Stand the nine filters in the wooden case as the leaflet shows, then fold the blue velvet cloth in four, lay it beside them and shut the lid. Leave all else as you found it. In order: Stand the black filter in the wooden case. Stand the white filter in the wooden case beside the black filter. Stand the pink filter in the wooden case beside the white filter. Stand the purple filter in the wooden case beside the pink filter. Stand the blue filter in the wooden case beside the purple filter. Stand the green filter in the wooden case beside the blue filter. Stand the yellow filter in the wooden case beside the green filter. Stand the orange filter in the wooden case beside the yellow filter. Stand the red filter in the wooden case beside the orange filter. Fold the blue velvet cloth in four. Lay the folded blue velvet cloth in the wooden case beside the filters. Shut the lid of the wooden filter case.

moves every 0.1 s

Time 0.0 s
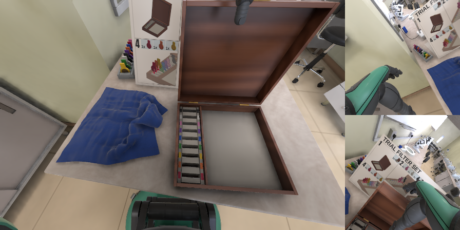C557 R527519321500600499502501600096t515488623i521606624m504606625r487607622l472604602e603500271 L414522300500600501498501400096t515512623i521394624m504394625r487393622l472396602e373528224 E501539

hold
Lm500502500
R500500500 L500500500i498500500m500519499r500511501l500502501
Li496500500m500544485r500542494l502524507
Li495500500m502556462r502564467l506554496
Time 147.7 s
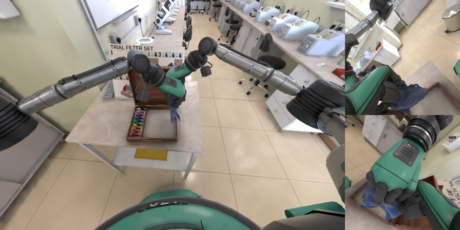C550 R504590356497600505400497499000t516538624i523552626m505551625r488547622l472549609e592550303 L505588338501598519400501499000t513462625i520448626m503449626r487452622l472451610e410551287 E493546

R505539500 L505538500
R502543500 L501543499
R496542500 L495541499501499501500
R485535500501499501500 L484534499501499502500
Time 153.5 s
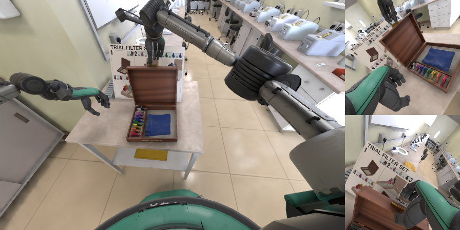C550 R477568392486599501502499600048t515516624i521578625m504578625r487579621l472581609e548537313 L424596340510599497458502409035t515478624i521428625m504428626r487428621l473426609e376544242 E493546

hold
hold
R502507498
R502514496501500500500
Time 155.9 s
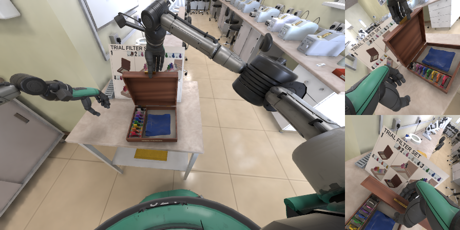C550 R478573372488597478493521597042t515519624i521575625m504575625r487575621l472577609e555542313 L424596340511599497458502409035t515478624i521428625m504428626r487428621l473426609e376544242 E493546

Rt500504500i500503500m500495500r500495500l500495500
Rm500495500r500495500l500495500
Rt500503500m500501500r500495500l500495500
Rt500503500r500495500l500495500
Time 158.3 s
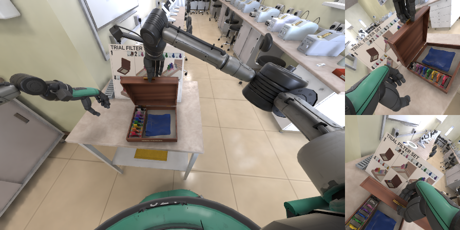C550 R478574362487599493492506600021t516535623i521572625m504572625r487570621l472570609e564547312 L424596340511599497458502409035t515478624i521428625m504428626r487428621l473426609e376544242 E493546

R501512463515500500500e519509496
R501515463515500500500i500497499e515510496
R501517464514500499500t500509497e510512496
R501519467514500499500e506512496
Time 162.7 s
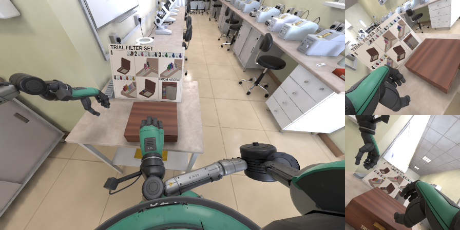C550 R479600312488571569491430571045t515517624i521577625m504577625r487577622l473579609e570593283 L424596340511599497458502409035t515478624i521428625m504428626r487428621l473426609e376544242 E493546

R500500500500500501500
hold
hold
hold
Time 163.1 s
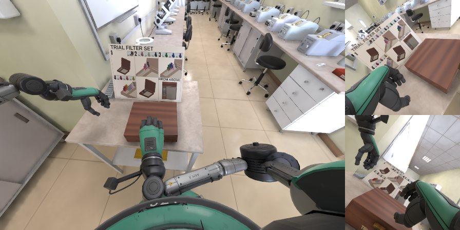C550 R478600312487571569491430571045t515517624i521577625m504577625r487577622l473579609e570593283 L424596340511599497458502409035t515478624i521428625m504428626r487428621l473426609e376544242 E493546

hold
hold
hold
hold
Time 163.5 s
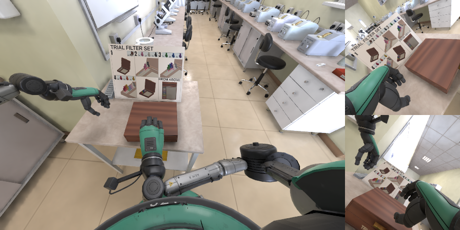C550 R479600312487571569491430571045t515517624i521577625m504577625r487577622l473579609e570593283 L424596340511599498458502409035t515478624i521428625m504428626r487428621l473426609e376544242 E493546

hold
hold
hold
hold
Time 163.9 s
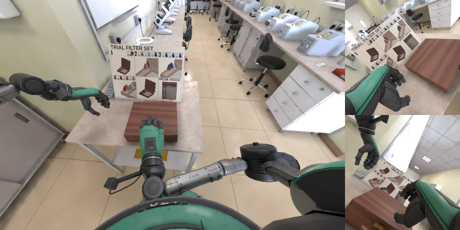C550 R479600312487571569491430571045t515517624i521577625m504577625r487577622l473579609e570593283 L424596340511599498458502409035t515478624i521428625m504428626r487428621l473426609e376544242 E493546

done
